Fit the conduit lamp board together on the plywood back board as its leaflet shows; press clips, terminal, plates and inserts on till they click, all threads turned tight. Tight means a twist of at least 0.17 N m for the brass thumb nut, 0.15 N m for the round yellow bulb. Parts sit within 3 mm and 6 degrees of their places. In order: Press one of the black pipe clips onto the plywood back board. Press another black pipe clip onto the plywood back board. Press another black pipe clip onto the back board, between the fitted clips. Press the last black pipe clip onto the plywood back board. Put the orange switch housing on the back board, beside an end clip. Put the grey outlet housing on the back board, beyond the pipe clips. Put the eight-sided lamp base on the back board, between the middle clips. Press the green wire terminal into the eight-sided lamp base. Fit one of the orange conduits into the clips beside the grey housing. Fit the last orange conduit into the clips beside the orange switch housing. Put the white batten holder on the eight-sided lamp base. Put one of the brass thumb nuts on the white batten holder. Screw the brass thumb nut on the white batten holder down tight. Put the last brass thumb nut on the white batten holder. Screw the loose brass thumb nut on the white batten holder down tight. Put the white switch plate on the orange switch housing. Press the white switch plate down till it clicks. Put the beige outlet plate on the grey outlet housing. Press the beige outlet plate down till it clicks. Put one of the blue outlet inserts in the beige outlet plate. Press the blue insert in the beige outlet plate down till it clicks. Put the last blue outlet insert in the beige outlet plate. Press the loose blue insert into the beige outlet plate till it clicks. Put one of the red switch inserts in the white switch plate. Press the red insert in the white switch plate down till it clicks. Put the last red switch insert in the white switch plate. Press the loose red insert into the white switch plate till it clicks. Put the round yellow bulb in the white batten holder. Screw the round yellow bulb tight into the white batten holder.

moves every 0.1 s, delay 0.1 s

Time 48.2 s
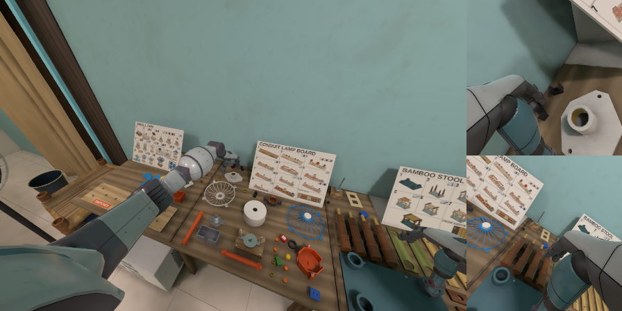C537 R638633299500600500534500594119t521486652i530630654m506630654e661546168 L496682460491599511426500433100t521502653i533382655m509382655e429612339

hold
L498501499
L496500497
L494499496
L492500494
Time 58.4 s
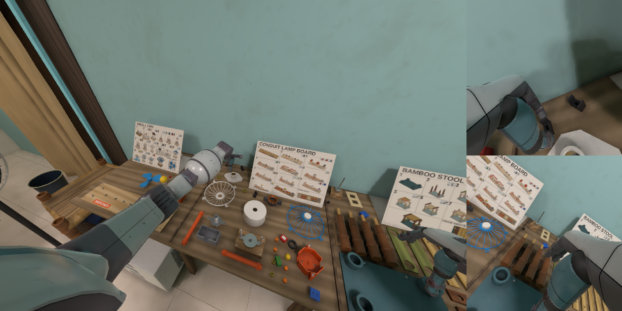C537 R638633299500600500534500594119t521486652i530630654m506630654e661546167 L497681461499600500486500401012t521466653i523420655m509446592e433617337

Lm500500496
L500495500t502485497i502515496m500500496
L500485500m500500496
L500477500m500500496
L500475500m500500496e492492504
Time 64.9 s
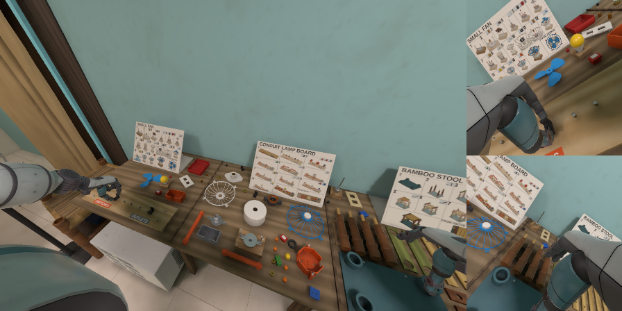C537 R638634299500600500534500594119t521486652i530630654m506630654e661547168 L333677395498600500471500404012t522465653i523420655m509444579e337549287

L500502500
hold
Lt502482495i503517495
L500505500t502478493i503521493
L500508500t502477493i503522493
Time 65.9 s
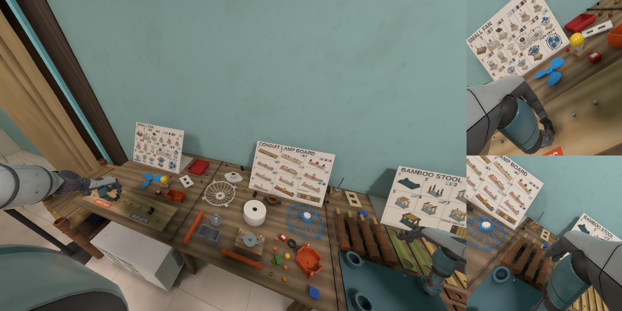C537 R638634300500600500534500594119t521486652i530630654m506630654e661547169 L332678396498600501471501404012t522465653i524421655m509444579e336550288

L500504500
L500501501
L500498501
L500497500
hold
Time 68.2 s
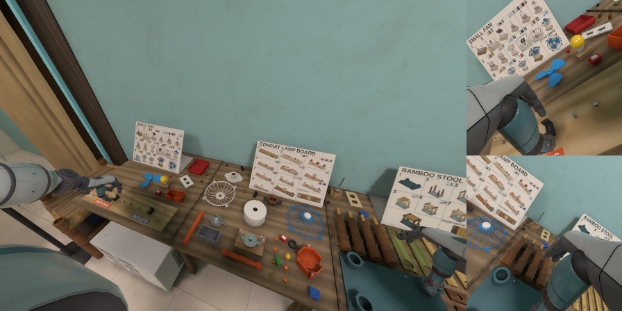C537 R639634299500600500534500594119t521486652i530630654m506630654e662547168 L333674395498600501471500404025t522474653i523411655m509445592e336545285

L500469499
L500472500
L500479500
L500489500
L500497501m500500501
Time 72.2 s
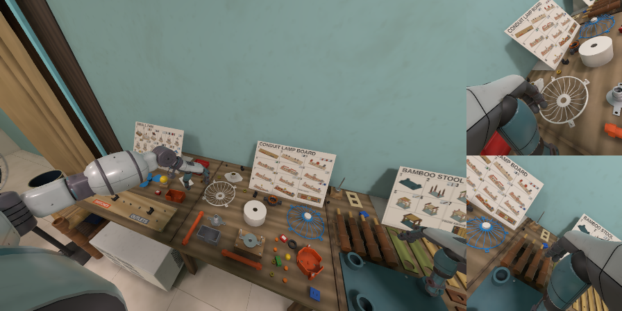C537 R638633299500600500534500594119t521486652i530630654m506630654e661546168 L458659399499600500413499452076t521490653i533394654m509394654e358592306

L555499502500510499500
L556500502500509499500
L555501502500509500500
L555500502500510500500
L555500503500509500500
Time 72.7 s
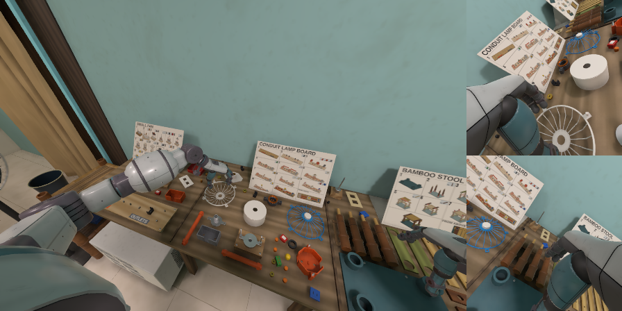C537 R638633299500600500534500594119t521486652i530630654m506630654e661546168 L488658400499600500405499469076t521490653i533394654m509394654e379605320

L555500502500509499500
L555500502500510499500e543509523
L555500502501510500500
L554502502501509500500
L547515501500509500500
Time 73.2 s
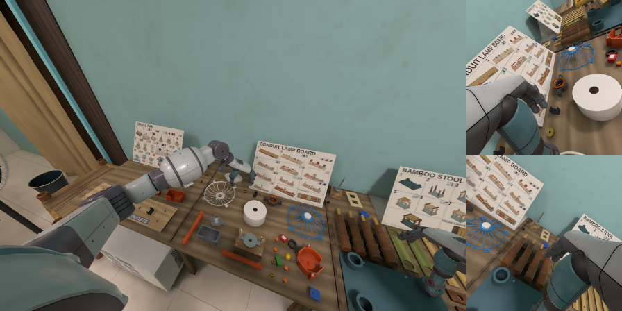C537 R638633299500600500534500594119t521486652i530630654m506630654e661546168 L518659401499600500401499487076t521490653i533394654m509394654e404611332

L537527501500509500500
L521530501500506499500
L507525500501503499500
L499514500
hold
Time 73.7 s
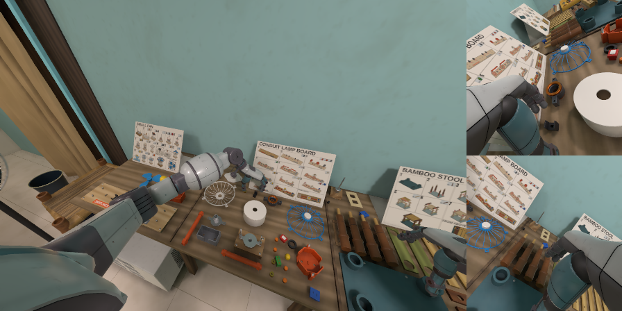C537 R638633299500600500534500594119t521486652i530630654m506630654e661546167 L529671401500600500400500497076t521490653i533394654m509394654e416616333

L499500500500500500500
hold
L501502500
L500508501
L498516502500501500500
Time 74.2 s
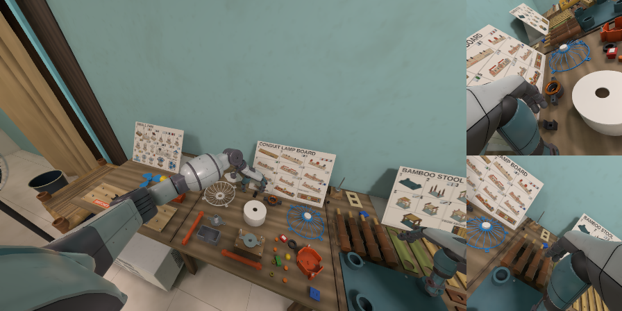C537 R638633299500600500534500594119t521486652i530630654m506630654e661546168 L529673402500600500400500497076t521490653i533394654m509394654e416617333

L498518501
L499515500
L500514500
L500513500
L500507500
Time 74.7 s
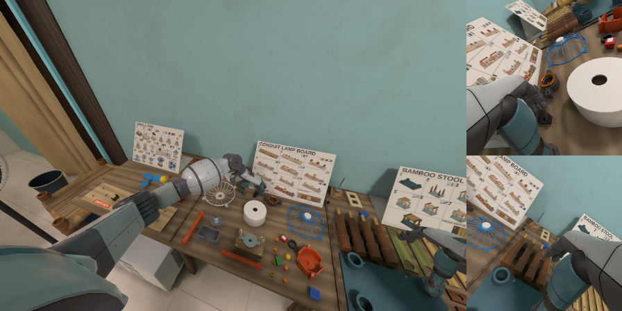C537 R638633299500600500534500594119t521486652i530630654m506630654e661546168 L528681402500600499400500498076t521490653i533394654m509394654e418619332

L500502500
hold
hold
L498500500
L495500501
L492500501
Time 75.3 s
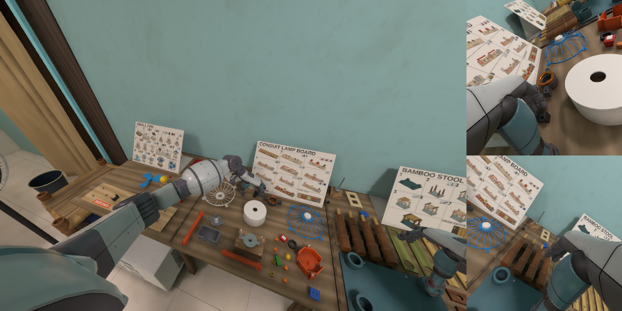C537 R638633299500600500534500594119t521486652i530630654m506630654e661546168 L527682402500600500400500498076t521490653i533394654m509394654e417619331

L491500501
L490500501
L489499501
L489500501
L490500501
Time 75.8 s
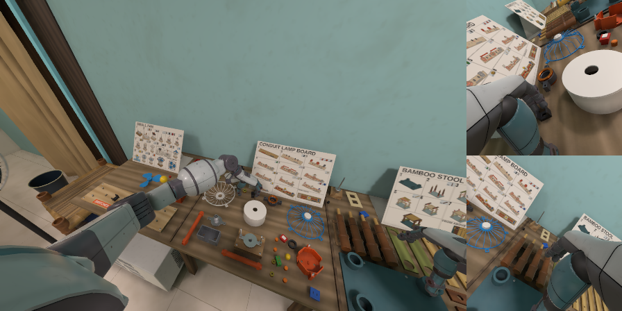C537 R638633299500600500534500594119t521486652i530630654m506630654e661546168 L522682403500600500400500498076t521490653i533394654m509394654e413619330

L494499500
L498497500
L500498500
hold
L500500500
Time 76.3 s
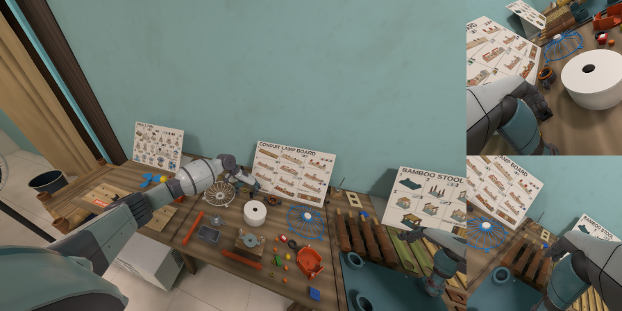C537 R638633299500600500534500594119t521486652i530630654m506630654e661546168 L520681403500600500400500498076t521490653i533394654m509394654e412619330

hold
L500498500
L500488500
L500475500e493489506
L500463500
L500457500
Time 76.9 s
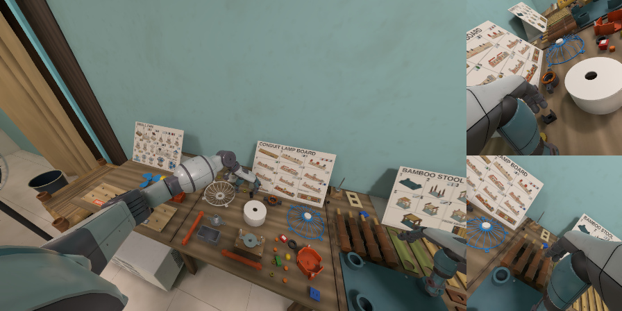C537 R638633299500600500534500594119t521486652i530630654m506630654e661546167 L520674403500600500400500498076t521490653i533394654m509394654e411616331

L501461500
L501471500
L500485500
L500495500
hold
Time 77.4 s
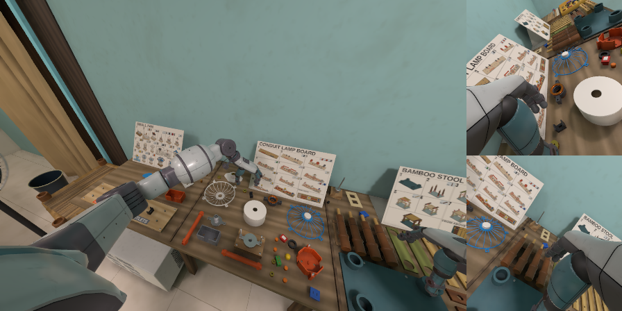C537 R638633299500600500534500594119t521486652i530630654m506630654e661546168 L520659402500600500400500498076t521490653i533394654m509394654e408611334

hold
B500501500
B498503500
B495508500
B492513500
B489518500
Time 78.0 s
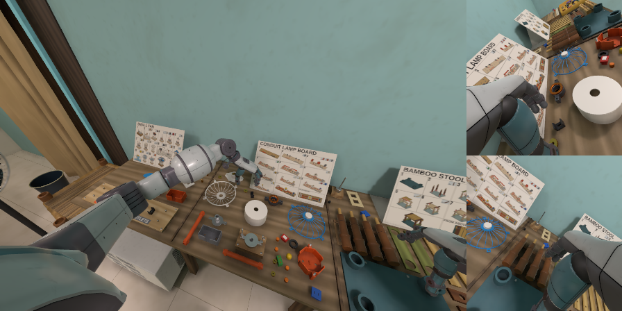C537 R638634299499600500534500594119t521486652i530630654m506630654e661546167 L520659402499600500400499498076t521490653i533394654m509394654e408611334

B486523500
B484527500
B482531500
B481533500
B480535500
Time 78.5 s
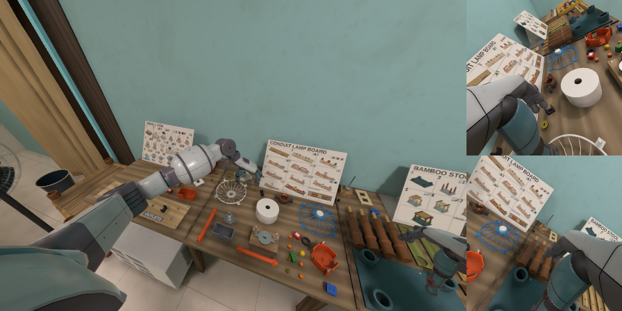C537 R638633299500600500534500594119t521486652i530630654m506630654e661546167 L520659403500600500400500498076t521490653i533394654m509394654e408611334

B479536500
B478536500
B479535500
B480533500
B481531500
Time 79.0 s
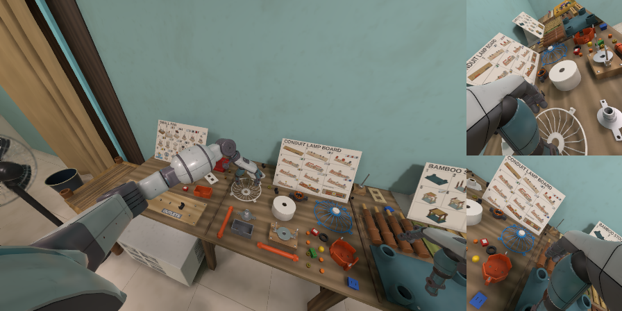C537 R638633299500600500534500594119t521486652i530630654m506630654e662546168 L520658403500600500400500498076t521490653i533394654m509394654e409611335

B483528500
B486525500
B488521500
B491516500
B494510500
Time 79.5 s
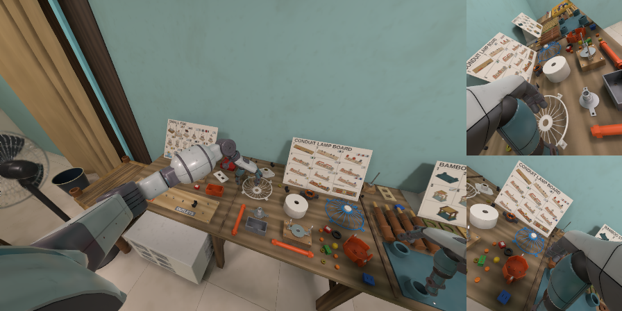C537 R639633299500600500534500594119t521486652i530630654m506630654e662546168 L521658403500600500400500498076t521490653i533394654m509394654e409611334

B497504500
hold
hold
hold
hold
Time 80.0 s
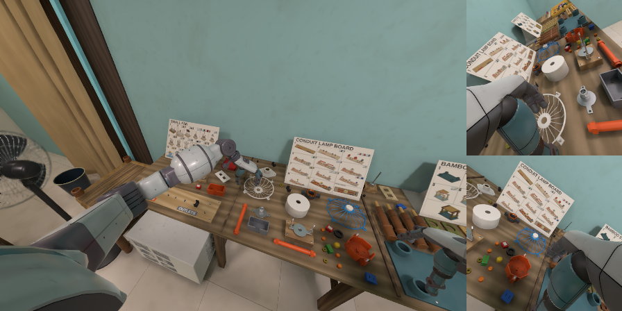C537 R638633299500600500534500594119t521486652i530630654m506630654e661546168 L520659403500600500400500498076t521490653i533394654m509394654e408611334

hold
hold
hold
hold
Li500499500
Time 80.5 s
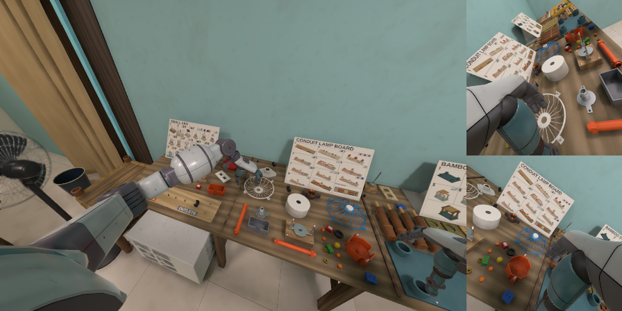C537 R638633299500600500534500594119t521486652i530630654m506630654e661546168 L520659403500600500400500498076t521490653i533394654m509394654e408611334

Lt500504501i499495501m499510497
Lt500511501i495487501m498528485
Lt500518499i492485500m499547459
Lt500518498i492483498m500539451
Lt500513498i493489497m502520463
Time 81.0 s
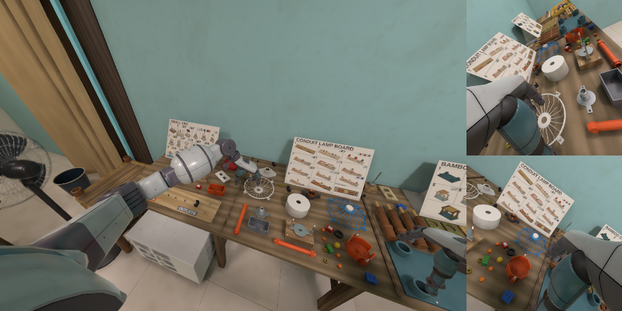C537 R638633299500600500534500594119t521486652i530630654m506630654e661546168 L520658403500600500400500498079t521508653i526376654m507441615e408611334

Lm501505483
Lm500502492
Lm500500493
Lm500500495
L501500500500499500500t500498500i500509502
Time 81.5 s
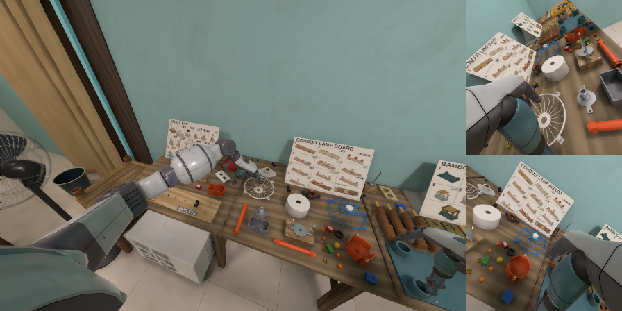C537 R638633299500600500534500594119t521486652i530630654m506630654e661546168 L520659403500600500400500498086t521514652i522370652m508446593e408611334

L507500501500495500500t500495501i500513502
L514500502500491500500t500492501i500514501
L522500503500486500500t500490501i500511500
L526500504500483500500t500490500i500510500
L528499503501481500500t500490500i500510500
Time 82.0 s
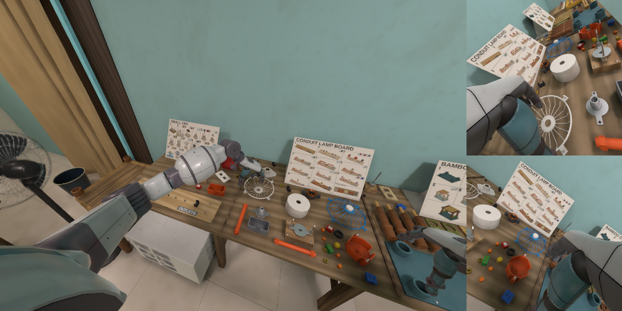C537 R638633299500600500534500594119t521486652i530630654m506630654e661546168 L528659404500600499402499481066t522504653i522388654m508446593e411612335

L528499503501481500500t500490500i500511500
L528500503501481500500t500489500i500511500
L528500504501481500500t500488500i500511500
L528500504501481500500t500488500i500505500
L528500504501481500500t500489500i500504500
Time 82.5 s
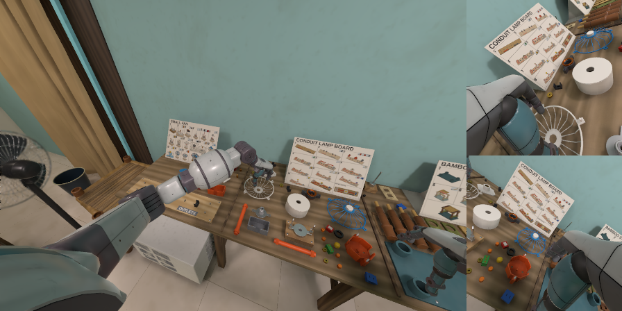C537 R638633299500600500534500594119t521486652i530630654m506630654e661546168 L544658406500600499417499444039t521485653i522405654m508446593e425617335

L529500503501481500500t500490500i500504500
L529500503501481500500t500497500
L528500504501481500500t500497500
L528500504502481500500t500501500i500499500
L528500504502481501500t501492499i501508499m500500499
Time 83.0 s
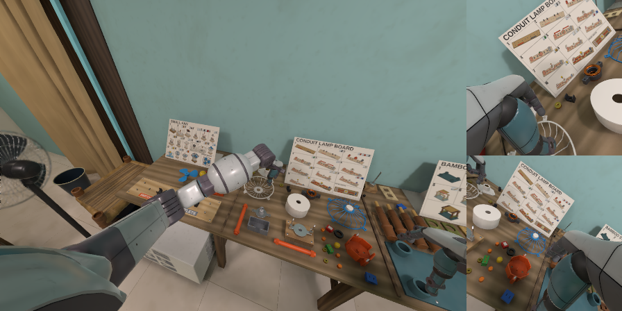C537 R638633299500600500534500594119t521486652i530630654m506630654e661546168 L560658408500600499442499418029t521477653i522409654m508446593e443621335

L528500503501481501500t500499500i500501500m500499500
L528500503501481500500t500497500i500502500m500499500e540499499
L528503503501481500500t499501501i499497501m500500501e540498498
L526507503501481501500
L523513503501481501500
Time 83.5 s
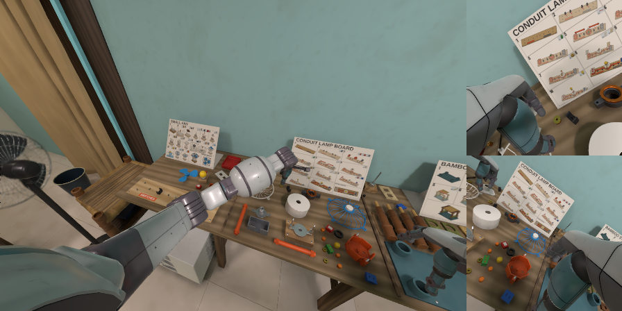C537 R638633299500600500534500594119t521486652i530630654m506630654e661546168 L575660410501600499475499403026t521474653i522409655m508446593e465621333

L518519502501481501500
L511524501501482501500
L505524500501487501500
L501520500501492500500
L499512500
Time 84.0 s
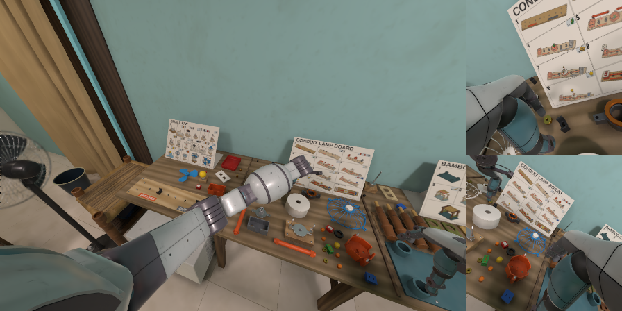C537 R638633299500600500534500594119t521486652i530630654m506630654e661546168 L580671411500600500502500400026t521474654i522409655m508446593e478623328

hold
hold
hold
hold
hold
L508505502
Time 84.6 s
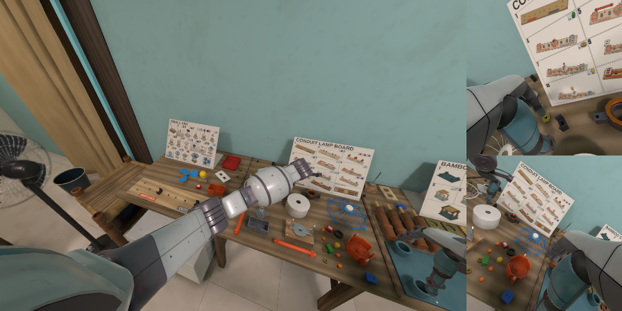C537 R638633299500600500534500594119t521486652i530630654m506630654e661546168 L580672411500600500503500400026t521474654i522409655m508446593e479623328

L515510503500499500500
L516513503
L513515503500499500500
L507516502
L503513500e504499499
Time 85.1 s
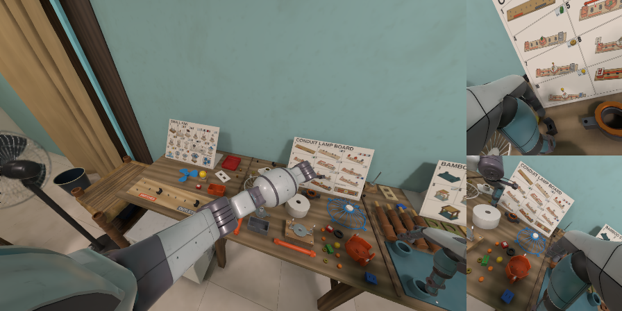C537 R638633299500600500534500594119t521486652i530630654m506630654e661546168 L586678413500600499504499400026t521474654i522409655m508446593e486621327

L499508500
hold
hold
hold
hold
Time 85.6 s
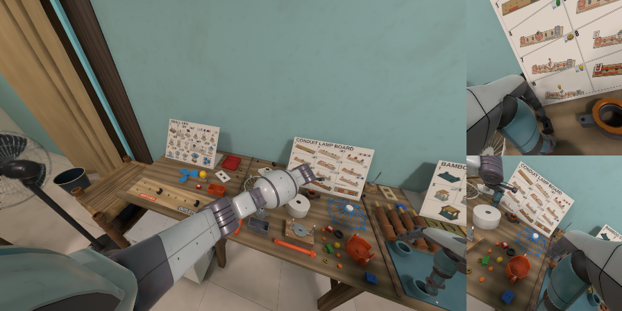C537 R638633299500600500534500594119t521486652i530630654m506630654e661546168 L587681413500600500504500400026t521474654i522409655m508446593e488621326

hold
Lt500495500i500505500
Lt500493500i501506500
Li501506500
Lt500494500i501506500
Lt500495500i500506500
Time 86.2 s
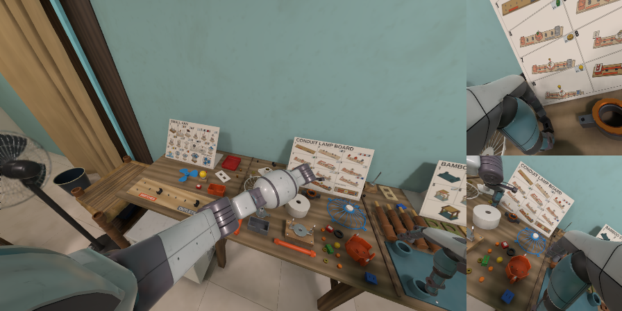C537 R638633299500600500534500594119t521486652i530630654m506630654e661546168 L587681413500600500504500400017t521468654i523415655m508446593e488621326

Lt500495500i500506500
Lt500497499i500503499
Lt501492497i502509497m500500497
Lt501486496i502514496m500501496
Lt501484496i502515496
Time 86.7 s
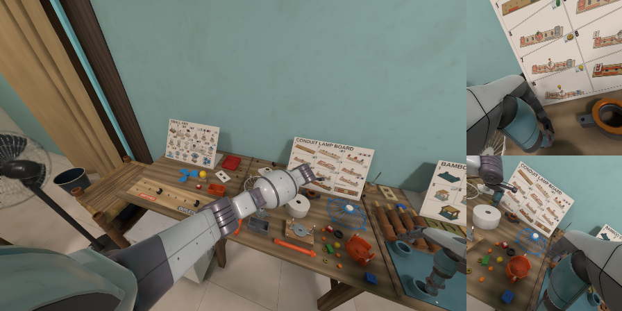C537 R638633299500600500534500594119t521486652i530630654m506630654e661546168 L587681413500600500504500400012t521465653i523419655m508446592e488621326

L500495500m500500496
L500485500t502485496m500500496
L500477500m500500496
L500476500m500500496
L500482500
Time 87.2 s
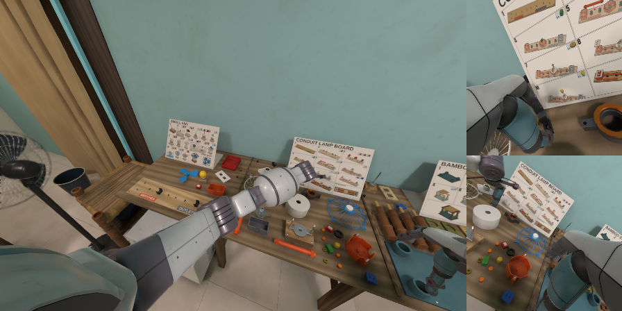C537 R638633299500600500534500594119t521486652i530630654m506630654e661546168 L587674413500600500504500400011t521464653i523419655m509446585e487620328

L500491500m500500496
hold
Lm500499497
hold
hold
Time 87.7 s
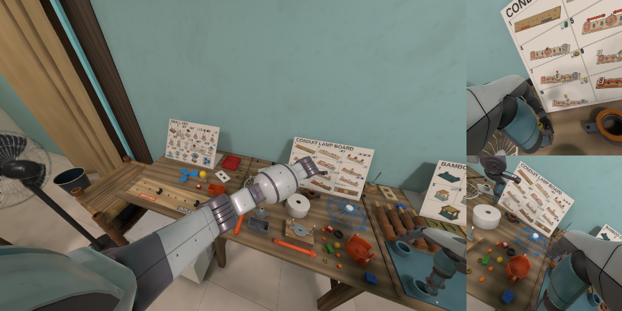C537 R638633299500600500534500594119t521486652i530630654m506630654e661546168 L587670413500600500504500400011t521464653i523419655m509445580e486619328

L498487500500501500500m500499499
L494474499
L481468498500502500500e476500510
L465473495500503501500e461506510
L453484493499503501500e451512505
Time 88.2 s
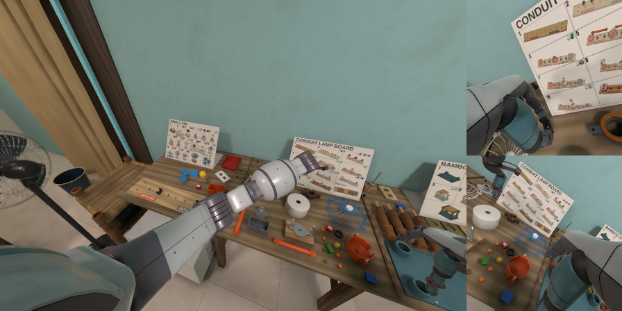C537 R638633299500600500534500594119t521486652i530630654m506630654e661546168 L583661412500600500502500400012t521464653i523419655m509444579e481619331

L447493493499503500500e447514500
L445500493499503500500e445514497
L446501492499503500500e445512495
L446501491499503500500e446509494
L445500492499503501500
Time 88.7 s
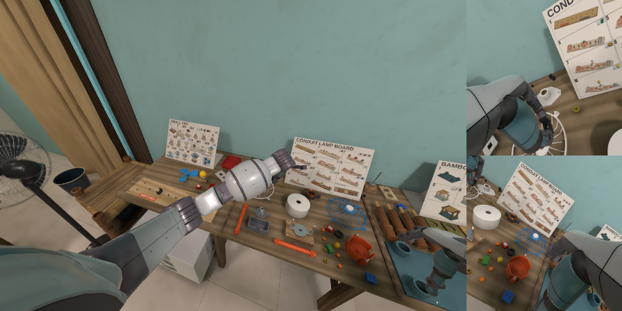C537 R638633299500600500534500594119t521486652i530630654m506630654e661546167 L553657407500600501496501400012t521464653i523419655m509444579e446627330

L445501492499504501500
L445502492499504500500
L445501493499503500500e446499489
L446501492499503500500e446495488
L446500492499503500500e446493486
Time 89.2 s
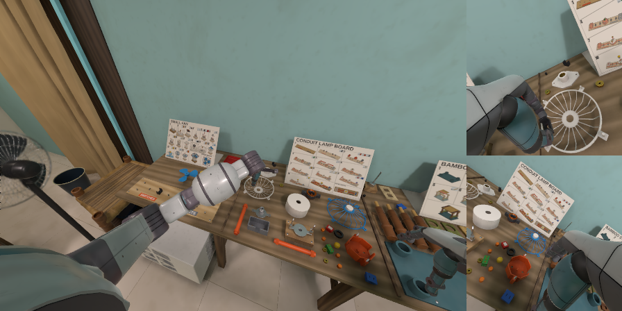C537 R638633299500600500534500594119t521486652i530630654m506630654e661546167 L523657403500600501489501401012t521464653i523419655m509444579e416628323

L445500492499503501500e447490484
L445501492499503501500e447488483
L446500493499503500500e448485481
L446501492499503500500e448482479
L446499493500503500500e449477479
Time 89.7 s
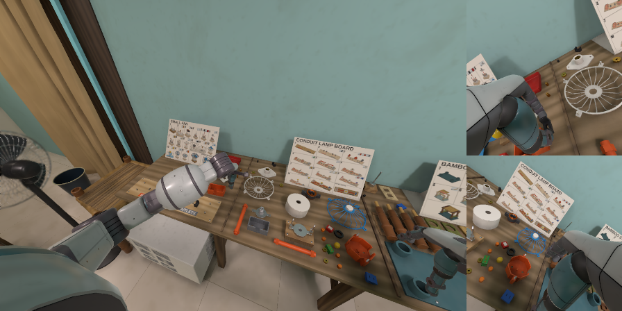C537 R638633299500600500534500594119t521486652i530630654m506630654e661546167 L496657399500600500484500401012t521464653i523419655m509444579e393623315

L446501492499503500500
L447500492499503500500
L447499492499503500500
L446500492499503500500
L446500492500503500500
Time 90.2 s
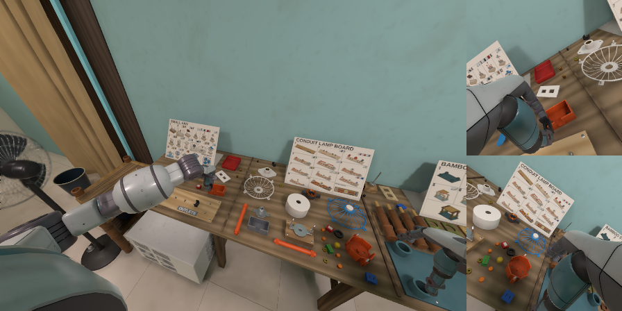C537 R638633299500600500534500594119t521486652i530630654m506630654e661546168 L464657394499600500477500403012t521464653i523419655m509444579e361604300

L447501492500503500500e458449478
L448507492499503499500
L452514493499503499500
L465527495500503500500
L480536498500503500500
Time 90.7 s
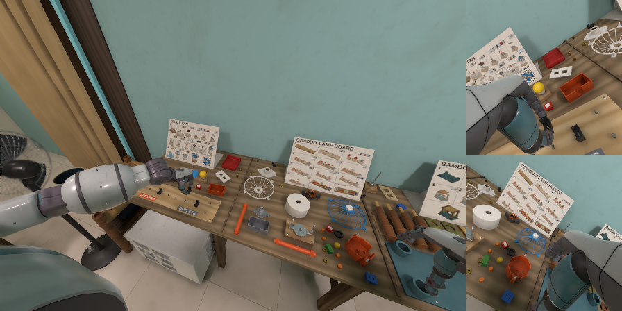C537 R638633299500600500534500594119t521486652i530630654m506630654e661546168 L436661390500600500472500404012t521464653i523419655m509444579e344581290

L491534499
L498523500
L501512500
hold
hold
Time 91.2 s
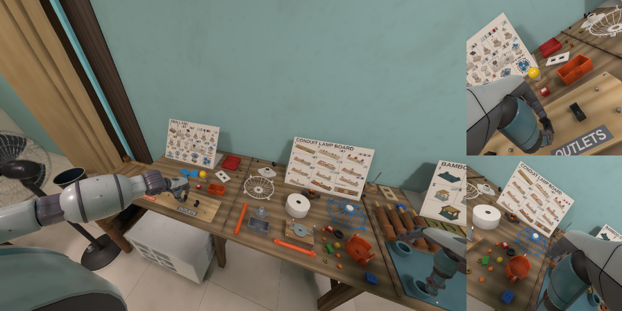C537 R638633299500600500534500594119t521486652i530630654m506630654e661546167 L433674389500600500470500405012t521464653i523419655m509444579e345585288

hold
hold
hold
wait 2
L499503501500501500500
L499505502
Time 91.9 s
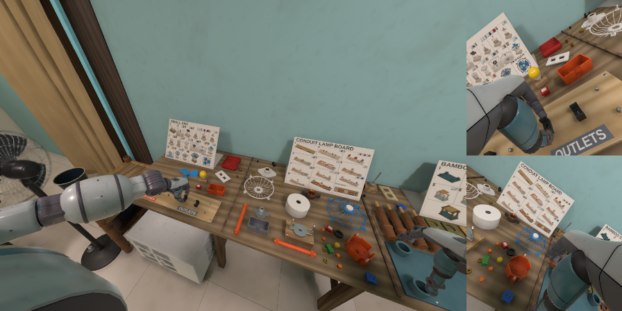C537 R638633299500600500534500594119t521486652i530630654m506630654e661546168 L433675390500600500469500405012t521464653i523419655m509444579e345586288

L499505502
L499503502
L499503502
L499504502
L500504501
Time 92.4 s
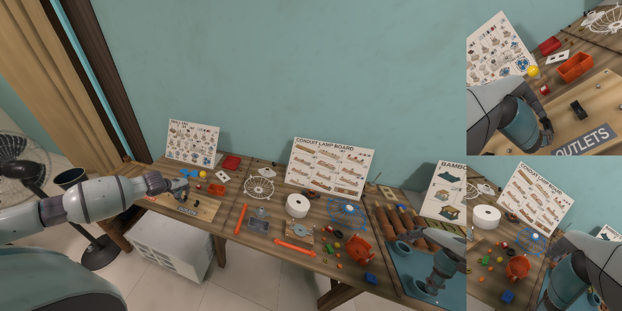C537 R638633299500600500534500594119t521486652i530630654m506630654e661546168 L432677391500600500469500405012t521464653i523419655m509444579e345587289

L500504500
hold
L500501500
hold
hold
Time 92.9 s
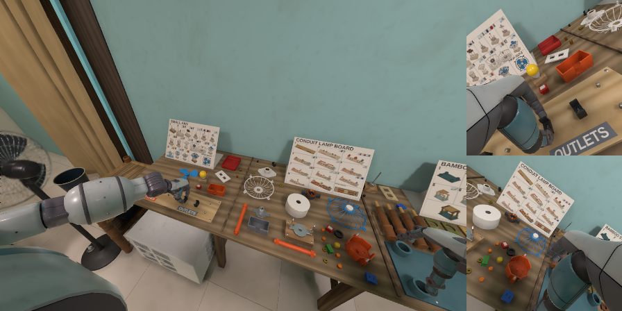C537 R638633299500600500534500594119t521486652i530630654m506630654e661546168 L432678391500600500469500405012t521464653i523419655m509444579e346588288

L500504500t503479494i503521494
L500507500t503478493i504522493
L500510500
L500512500
hold
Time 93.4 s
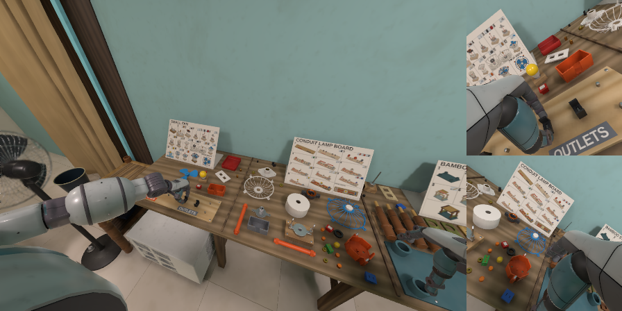C537 R638633299500600500534500594119t521486652i530630654m506630654e661547169 L432679392500600500469500405011t521464653i524420654m509444579e346589289

hold
L500507500
L500503500
L500499500
L501497500
